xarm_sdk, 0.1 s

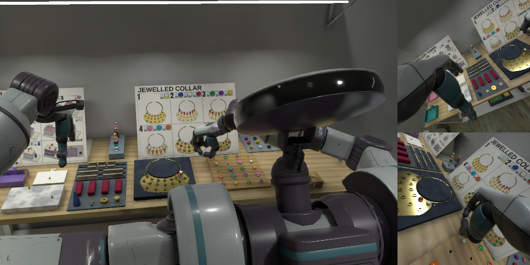R 818 37 53, 6 4 -100, 79 61 7, 0, tips 24 44 133, 28 70 135, 9 55 80. L 603 495 251, 0 0 -100, -100 0 0, 119, tips 21 14 152, 30 -130 154, 6 -130 154. Base. Camera -352 283 795, 86 -17 -47, -18 -98 2
right.set_servo_cartesian([818.1, 36.5, 52.7, 175.9, 0.1, 127.6])
right.set_gripper_position(0)
right.move_thumb(24.3, 43.5, 133.2)
right.move_index(27.7, 69.7, 135.3)
right.move_middle(8.7, 54.6, 79.7)
left.set_servo_cartesian([602.9, 495.1, 251.4, 179.9, 0.0, -89.9])
left.set_gripper_position(850)
left.move_thumb(21.4, 13.5, 151.9)
left.move_index(29.9, -129.6, 153.6)
left.move_middle(5.8, -130.1, 154.5)
base.move(0.0, 0.0, 0.0)

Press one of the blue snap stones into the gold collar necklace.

right.set_servo_cartesian([787.6, 82.2, 53.4, 176.3, -0.2, 127.7])
right.set_gripper_position(1)
right.move_thumb(24.9, 47.3, 131.7)
right.move_index(28.3, 65.5, 133.3)
right.move_middle(8.7, 54.6, 79.6)
left.set_servo_cartesian([602.8, 495.1, 251.5, 179.9, 0.0, -89.9])
base.move(0.2, -0.1, 0.0)
